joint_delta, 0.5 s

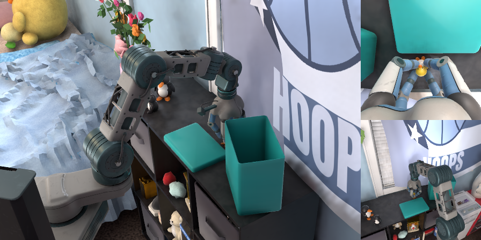R joints 59 -17 25 92 -1 62 -42, 457 -418 42, 0 0 -100, 100 0 0, 22, tips 0 -19 158, 22 0 159, 0 23 160, -23 0 159. Torso joints 582. Camera -782 -682 1051, 76 26 -60, 27 -96 -7

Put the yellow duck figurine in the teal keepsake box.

R497505483481499537499484t500503500i495500500m500496500r504500500
